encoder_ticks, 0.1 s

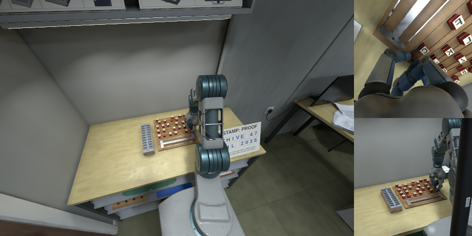R joints 16 -6 29 113 0 37 -10, 577 -107 34, 0 0 -100, 100 0 0, 20, tips 0 -19 158, -23 0 97, 0 20 158, 15 0 129. Torso joints 578. Base. Camera 19 143 753, 68 -17 -71, -24 -97 0
2226,1980,2379,3339,2051,2472,1934,20,0,-19,158,-23,0,97,0,20,158,15,0,129,578,0,0,2048

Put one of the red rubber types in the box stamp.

2226,1980,2379,3339,2051,2473,1934,13,0,-16,158,-23,0,98,0,16,158,18,0,125,578,0,0,2048
